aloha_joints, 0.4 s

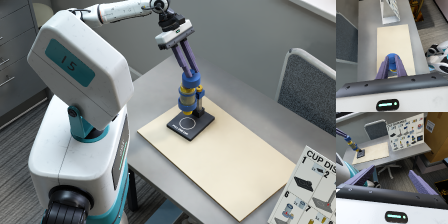R joints -15 52 76 143 -54 101 16, 254 -276 363, 49 61 -63, 57 -77 -31, 128. L joints 84 126 -69 117 -56 78 -45, 288 474 303, 44 -33 -83, -61 -79 -1, 22. Torso joints 381. Base. Camera 427 -928 1590, -11 68 -73, 99 14 -2
[1.464, 2.191, -1.206, 2.036, -0.984, 1.361, -0.777, 0.17, -0.256, 0.913, 1.331, 2.502, -0.937, 1.769, 0.280, 1.00, 0.381, 0.000, 0.000, 0.000]

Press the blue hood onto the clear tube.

[1.470, 2.238, -1.252, 2.037, -0.984, 1.352, -0.822, 0.00, -0.256, 0.912, 1.332, 2.503, -0.937, 1.770, 0.280, 1.00, 0.381, 0.000, 0.000, 0.000]
